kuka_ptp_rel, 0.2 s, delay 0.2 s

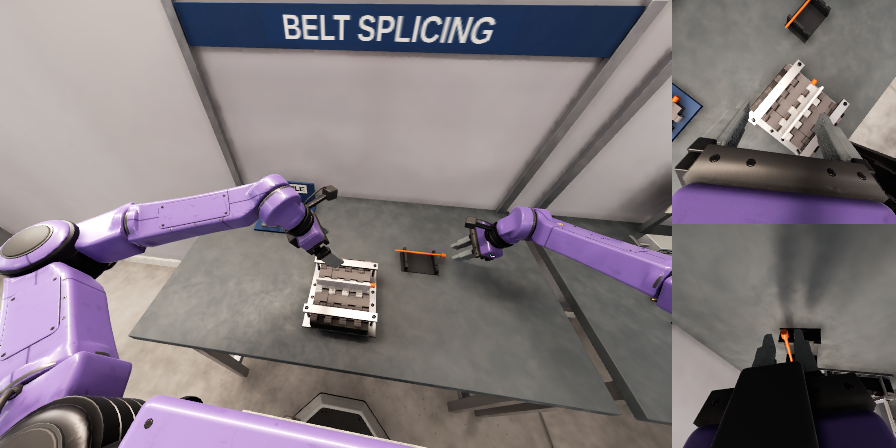R joints 109 53 48 82 113 56 -100, 598 -305 916, 21 38 -90, -97 -2 -23, 28. L joints 93 55 93 123 68 77 -12, 463 81 1045, 24 -41 -88, -86 -51 0, 92. Torso joints 779. Base. Camera 130 12 1494, 67 10 -73, 15 -99 0

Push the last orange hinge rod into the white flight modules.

R: PTP_REL {A1 0.07, A2 0.03, A3 -0.02, A4 0.10, A5 -0.07, A6 -0.02, A7 0.10}
L: PTP_REL {A1 0.00, A2 0.08, A3 0.02, A4 0.07, A5 0.01, A6 -0.01, A7 -0.01}
